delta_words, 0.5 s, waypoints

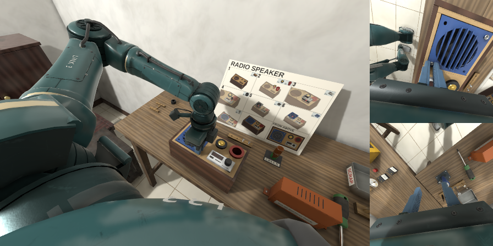R 531 258 -102, 0 100 1, -52 -1 85, 49. L 49 406 280, 1 100 0, 55 0 84, 9. Base. Head 37 45. Camera 1321, 0 71 71, 100 0 0

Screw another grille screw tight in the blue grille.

R right 0 L left 5 down 1 near 3 cw 55 tipright 1 close 9 B500500500
